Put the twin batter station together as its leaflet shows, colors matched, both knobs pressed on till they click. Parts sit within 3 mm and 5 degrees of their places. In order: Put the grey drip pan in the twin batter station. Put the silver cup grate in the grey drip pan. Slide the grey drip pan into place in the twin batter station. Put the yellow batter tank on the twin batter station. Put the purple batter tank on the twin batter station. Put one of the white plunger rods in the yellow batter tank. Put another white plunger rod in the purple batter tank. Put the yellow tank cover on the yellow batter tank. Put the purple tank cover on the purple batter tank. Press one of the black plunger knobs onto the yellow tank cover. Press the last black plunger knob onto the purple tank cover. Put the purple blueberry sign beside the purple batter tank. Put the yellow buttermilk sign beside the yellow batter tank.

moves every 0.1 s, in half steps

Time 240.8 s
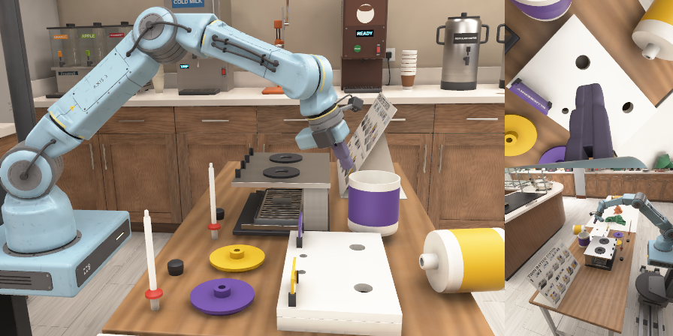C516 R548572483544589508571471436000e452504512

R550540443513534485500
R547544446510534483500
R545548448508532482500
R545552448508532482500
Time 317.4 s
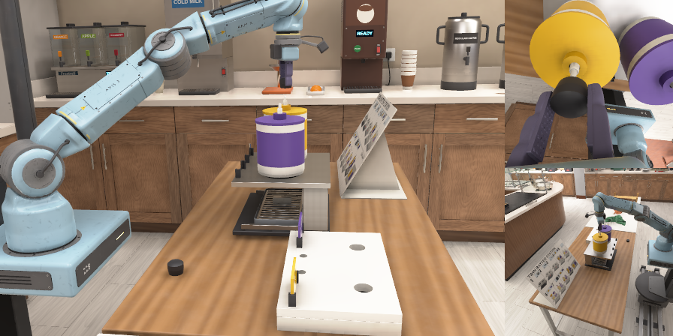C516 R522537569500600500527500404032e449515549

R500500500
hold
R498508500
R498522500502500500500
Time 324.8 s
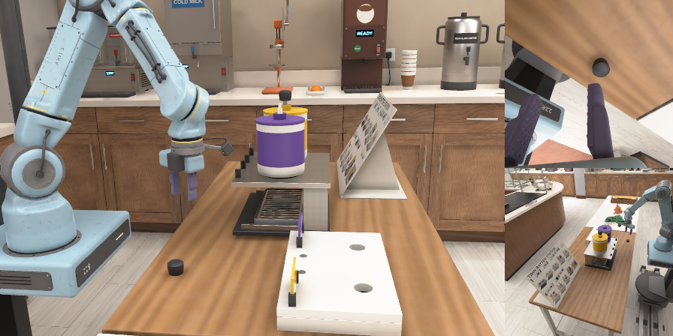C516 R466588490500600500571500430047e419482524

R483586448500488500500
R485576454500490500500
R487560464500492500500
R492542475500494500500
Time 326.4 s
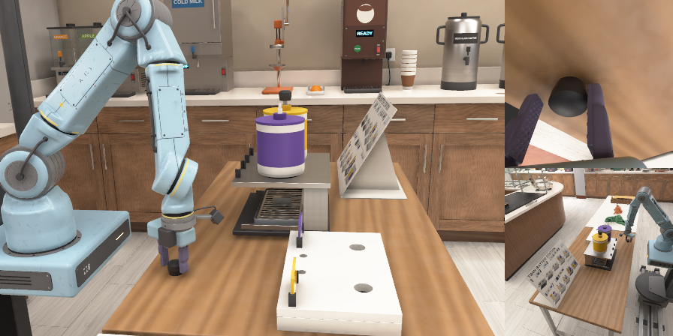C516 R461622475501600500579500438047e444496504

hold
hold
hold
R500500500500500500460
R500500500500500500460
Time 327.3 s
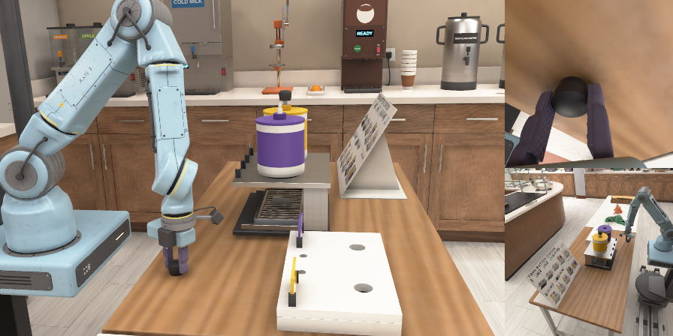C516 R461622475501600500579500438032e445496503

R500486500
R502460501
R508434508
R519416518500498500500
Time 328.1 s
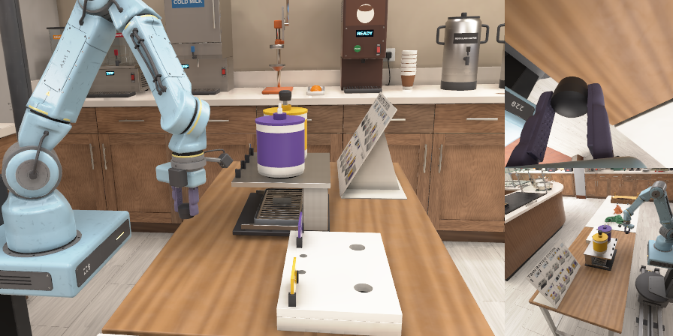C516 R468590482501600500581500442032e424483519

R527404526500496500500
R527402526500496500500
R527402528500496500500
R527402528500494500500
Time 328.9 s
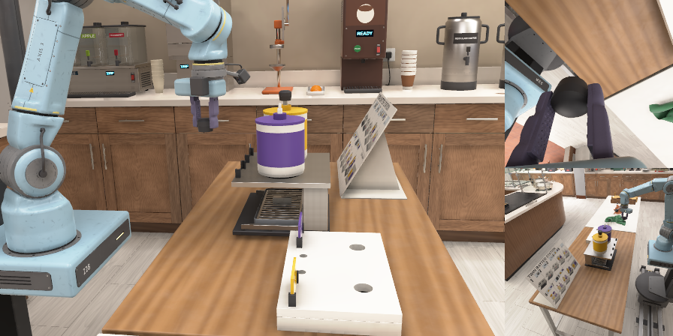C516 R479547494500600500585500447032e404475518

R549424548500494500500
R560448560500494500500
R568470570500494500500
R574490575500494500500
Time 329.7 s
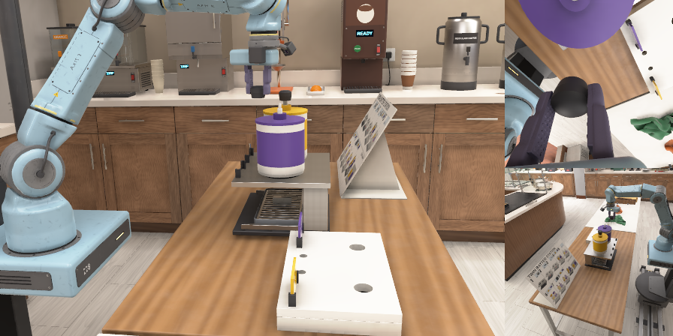C516 R508537524500600500588500453032e425488533

R565502565500494498500
R554502555500496500500
R538500540
R526500524502498500500
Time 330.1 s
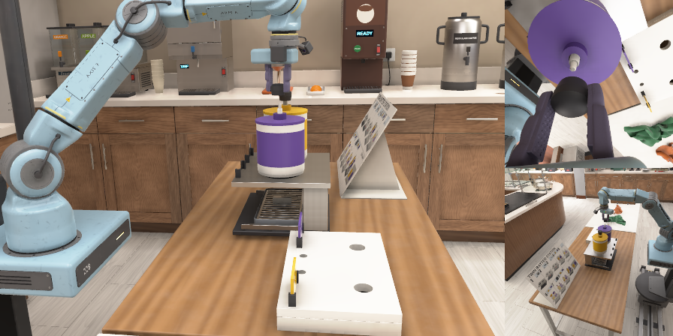C516 R518537535500600500590500456032e437497537

R513500513
hold
R500500502
hold
hold
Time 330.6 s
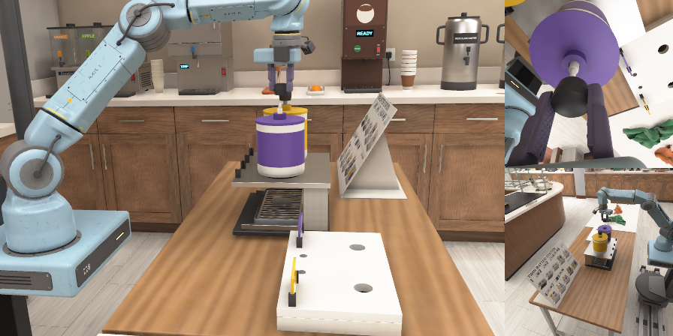C516 R520537536500600501590500456032e439498537

R499516502
R497530503
R497530503
R498524499
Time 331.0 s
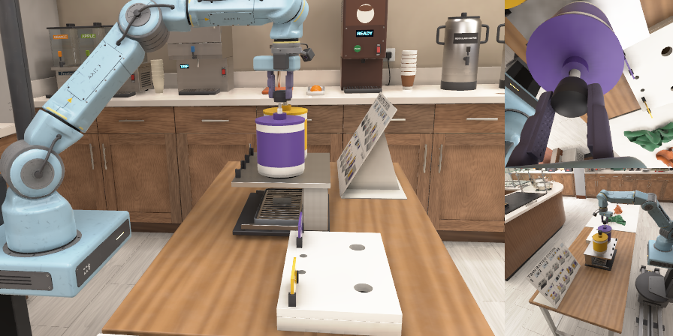C516 R519542536500600501590500456032e438498538

R500518498
R500514500
hold
R500502500
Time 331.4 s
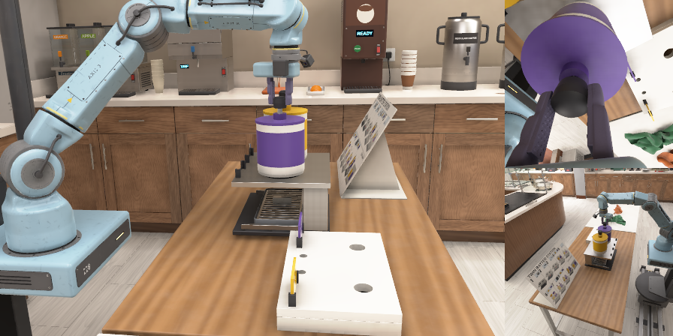C516 R519545536500600501590500456032e438498539

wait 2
R502506500
R500510500
R500516500
R502522501498500500500
R502526501
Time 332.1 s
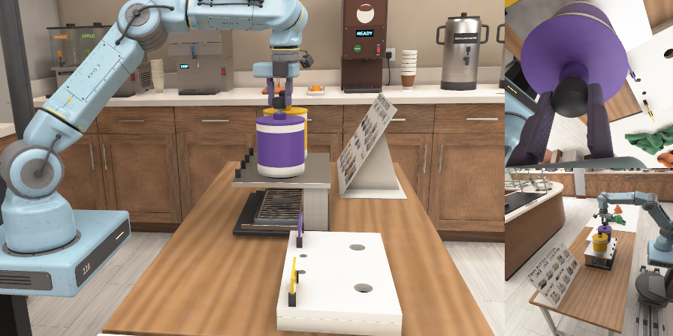C516 R519545536500600501590500456032e438498539

R502526500
R502528500
R502524501
R502512501
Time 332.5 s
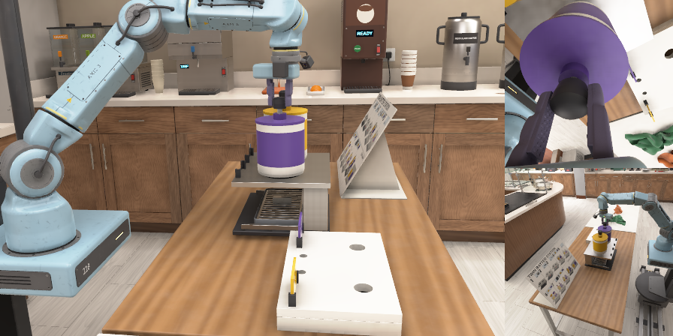C516 R519546536500600501590501456032e438499539

R502498501
R502486500
R500476500500500500500
R500476500
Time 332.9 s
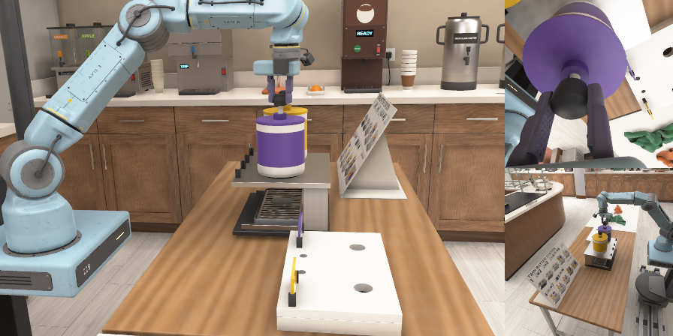C516 R519543536499600500590501456032e438499538

R500482500
R500490500
hold
hold
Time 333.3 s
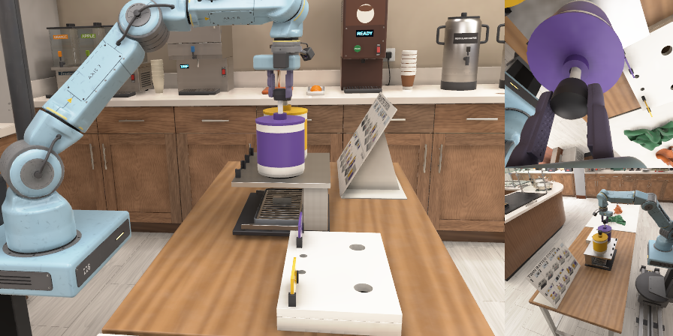C516 R519541536499600500590501456032e438498538

hold
R500508500
R500518500
R500520500
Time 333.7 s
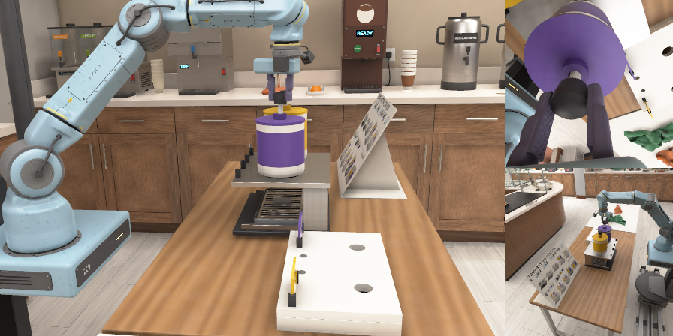C516 R519543536499600500590501456032e438498538

R500516500
R500508500
hold
hold
R500500500500500500516
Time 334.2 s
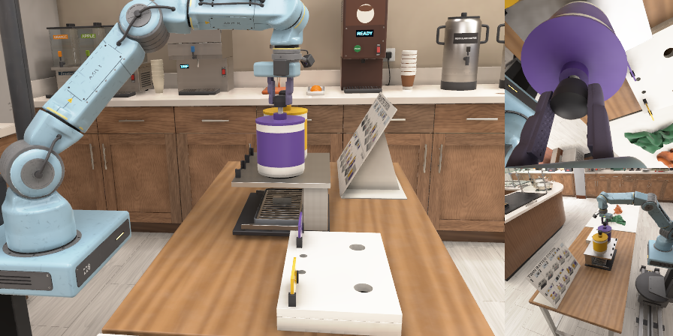C516 R519545536499600500590501456032e438499539

hold
hold
hold
hold
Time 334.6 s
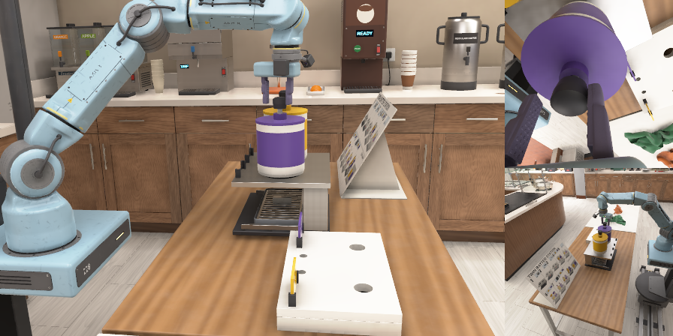C516 R519545536499600500590501456048e438499539

R502500500
R503496497
R505470495
R505446486502498500500
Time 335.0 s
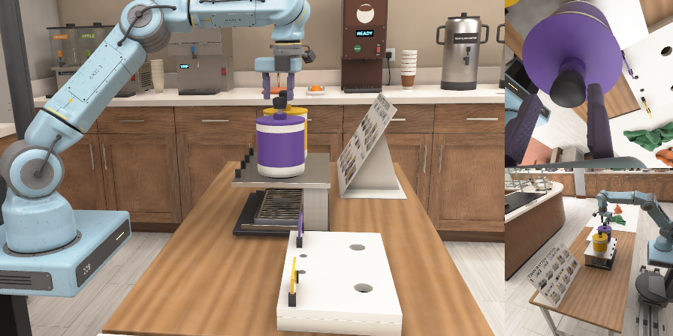C516 R520540535499600500590501456048e439499538

R509456451509494496500
R512482415515490492500
R514498398517490492500e507488445
R513502398519490493500
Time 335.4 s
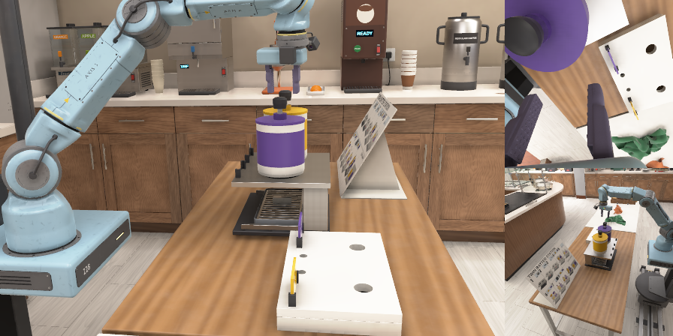C516 R522537517504599511593501463048e440496527

R512516403519488493500
R511534411519488491500
R509566436519488493500
R506590457517490496500
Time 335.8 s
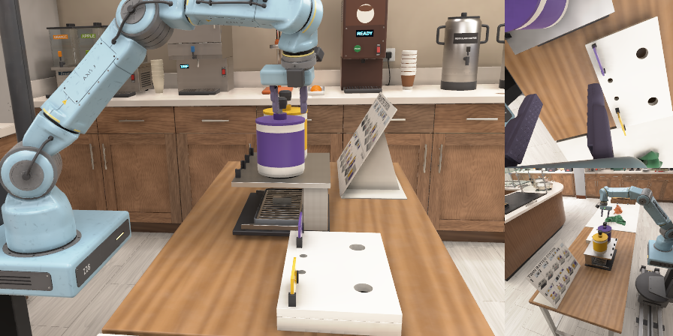C516 R525547500507596526596501472048e444496515

R503598468516492496500
R501600471516492496500
R501600471516492496500
R504600472513490495500
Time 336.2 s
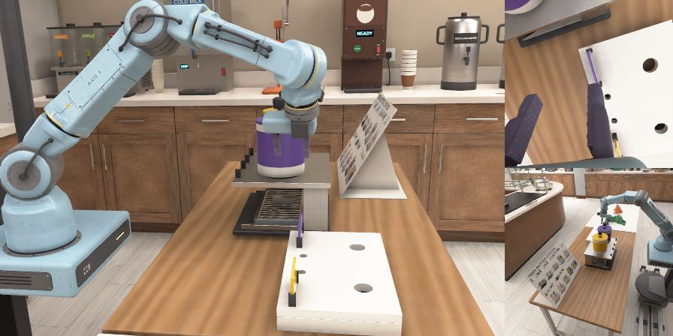C516 R525569494507592538598501478048e449501509

R504598472513490495500
R504592472516492496500e538542468
R502580475514494497500
R502564481510494498500
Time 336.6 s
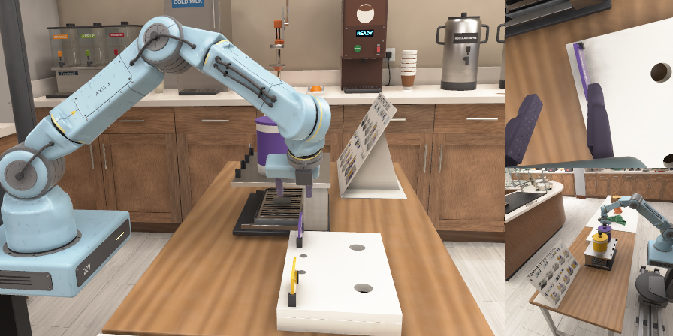C516 R526588488507588547599500484048e457509502

R499544488506496499500
R501526494504498499500
R500510498
hold
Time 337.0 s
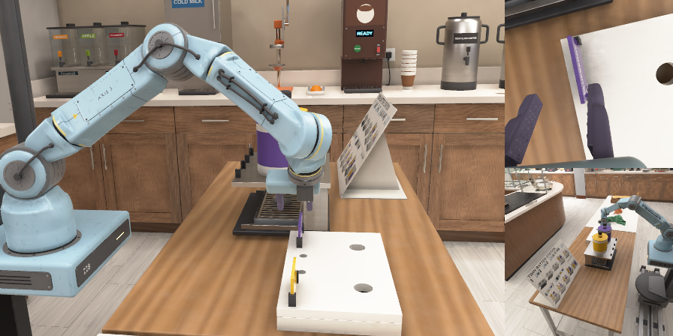C516 R526593487507587550599500486048e460513499

hold
R500500500
R500504500500500500474
R492520500
R485538499
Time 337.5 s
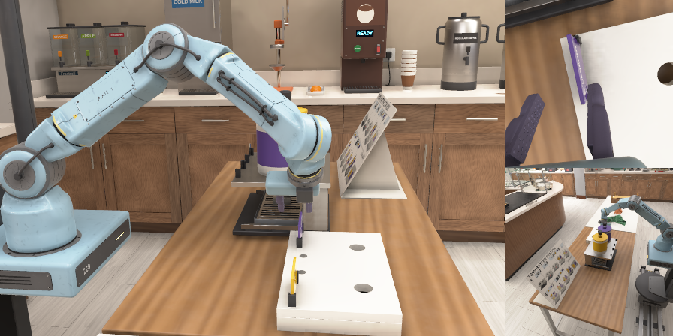C516 R525595487507587549599500486042e460513499

R487542499
R494538499
R496526499
R496518501
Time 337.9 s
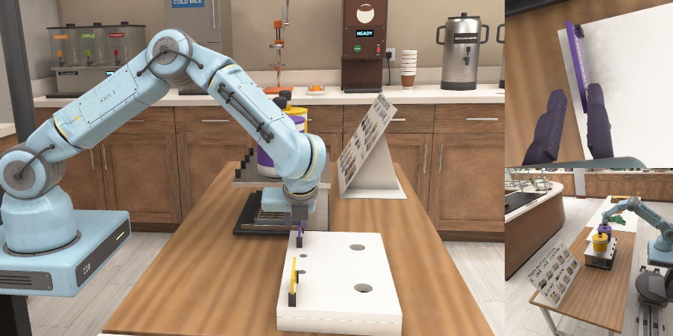C516 R524603487507587550599500486022e462516499

R498508500
hold
hold
R500500500500500500478
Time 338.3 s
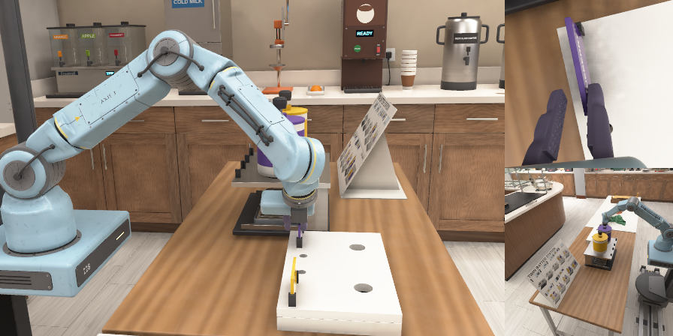C516 R523604487507587550599500486022e462516499

hold
hold
hold
hold
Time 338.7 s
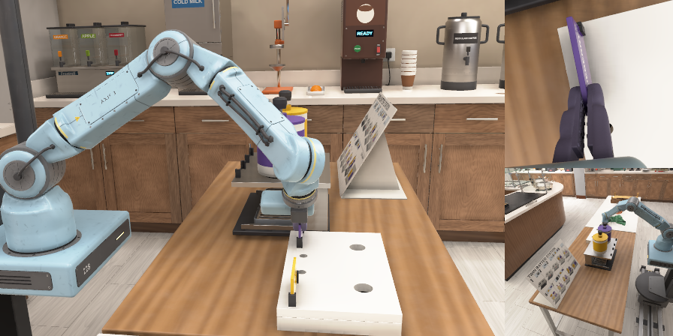C516 R523604487507587550599500486004e462516499

hold
R502494500
R502474500
R499452502
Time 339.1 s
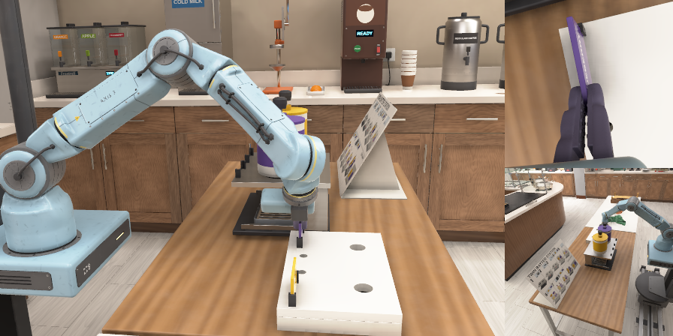C516 R523602487507587550599500486003e461515499

R479438515
R456436531
R440436541
R431436547
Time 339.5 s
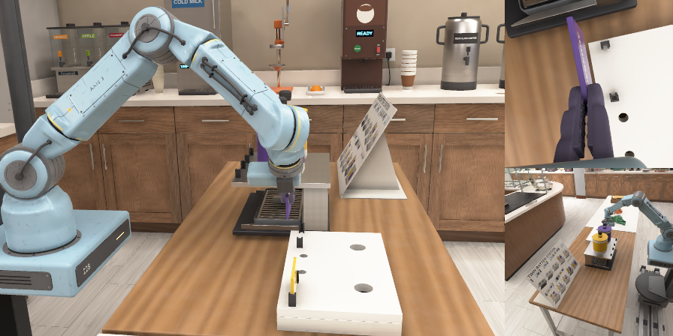C516 R515588493508587550599499486003e451503503

R428436550
R426436553
R428436550
R430438552
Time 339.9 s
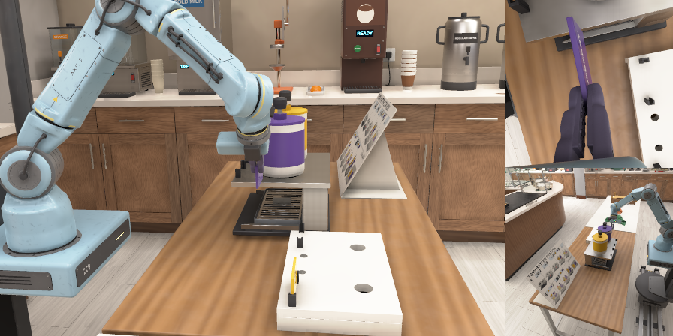C516 R500574504508587550599499486003e433488509

R440452560
R453468569
R475492582e465486533
R495514590
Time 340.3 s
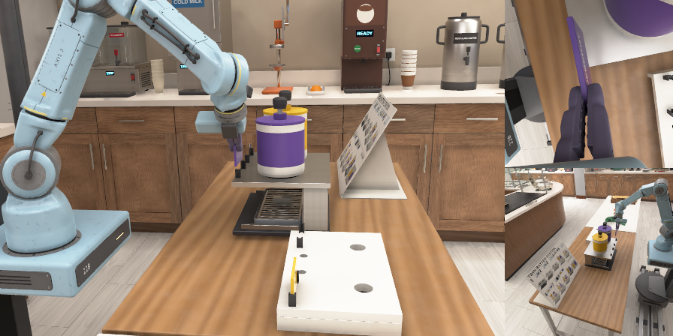C516 R490567518508586550599499486003e420480515

R504522585
R501516565
R501510545
R501508531
